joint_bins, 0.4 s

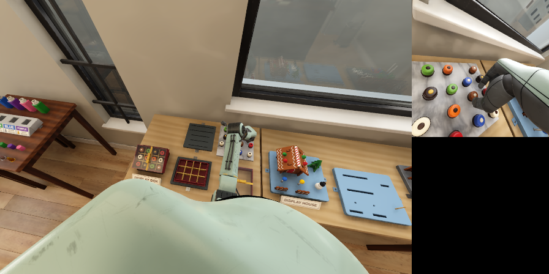R joints -32 18 80 -25 -71 45, 632 261 67, 0 0 -100, 98 -19 0, 16, tips 19 31 148, 20 81 150, 8 52 89, -14 48 79. Torso joints 747. Base. Head 44 56. Camera 82 50 915, 40 39 -83, 69 -72 0

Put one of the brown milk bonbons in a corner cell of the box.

127 128 123 126 133 130 36 128 128 128 128 128 128 128 128 128 128 128 128 128 128 128 128 128 128
